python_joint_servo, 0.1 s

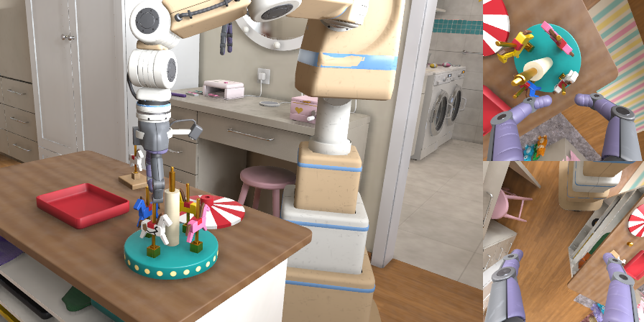R joints 127 23 -103 105 -83 32 80, 364 -186 1093, 0 0 -100, 0 100 0, 126, tips 0 -74 146, 0 74 147. L joints 100 64 -125 68 -66 13 31, 361 581 861, 0 0 -100, -43 90 0, 32, tips 0 24 131, 0 -25 131. Torso joints 520. Base. Camera 113 1317 1177, 11 -95 -30, -99 -13 5
right.servo_j([2.220, 0.402, -1.797, 1.828, -1.456, 0.567, 1.394])
right.gripper.move(0.126)
right.move_thumb(0.000, -0.074, 0.146)
right.move_index(0.000, 0.074, 0.147)
left.servo_j([1.739, 1.125, -2.178, 1.181, -1.152, 0.233, 0.536])
left.gripper.move(0.032)
left.move_thumb(0.000, 0.024, 0.131)
left.move_index(0.000, -0.025, 0.131)
torso.move(0.520)
base.move(0.000, 0.000, 0.000)

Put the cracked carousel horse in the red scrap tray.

left.servo_j([1.690, 1.119, -2.171, 1.174, -1.107, 0.229, 0.546])
left.gripper.move(0.029)
left.move_thumb(0.000, 0.023, 0.130)
left.move_index(0.000, -0.021, 0.131)
